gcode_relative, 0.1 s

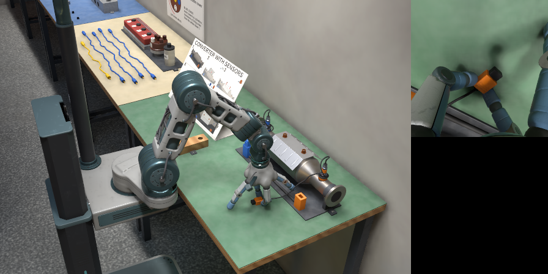R 449 -212 19, 10 -1 -99, 11 99 0, 17, tips 0 -17 158, 114 0 146, 0 20 158, -115 0 145. Base. Camera -210 -1246 1118, 33 75 -57, 92 -40 0

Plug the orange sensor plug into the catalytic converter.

G91 G1 X0.0 Y0.0 Z0.0 A0.0 B0.0 C0.0 S3.0
M100 (index) -2.0 0.0 1.4
M100 (ring) 2.0 0.0 1.3
